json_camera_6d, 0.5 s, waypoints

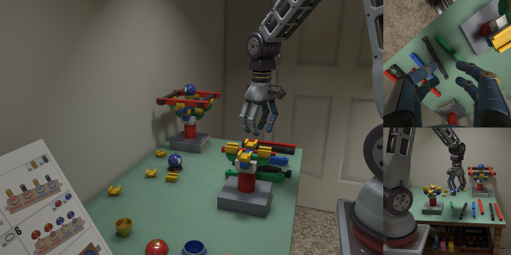R 209 3 973, 1 95 31, -82 19 -54, 35, tips 18 -25 147, 18 25 147, -18 25 146, -18 -25 146. Base. Camera 1263, -2 -95 -32
{"arm": {"position": [0.209, 0.003, 0.973], "rotation": [0.573, 0.250, -0.781, -0.820, 0.190, -0.540], "gripper": 0.035, "thumb": [0.018, -0.025, 0.147], "index": [0.018, 0.025, 0.147], "middle": [-0.018, 0.025, 0.146], "ring": [-0.018, -0.025, 0.146]}, "base": [0.000, 0.000, 0.000]}

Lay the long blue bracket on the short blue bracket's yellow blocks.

{"arm": {"position": [0.252, 0.060, 1.105], "rotation": [0.924, 0.109, -0.366, -0.382, 0.300, -0.874], "gripper": 0.035, "thumb": [0.018, -0.025, 0.147], "index": [0.018, 0.026, 0.146], "middle": [-0.018, 0.026, 0.146], "ring": [-0.018, -0.025, 0.146]}, "base": [0.000, 0.000, 0.000]}
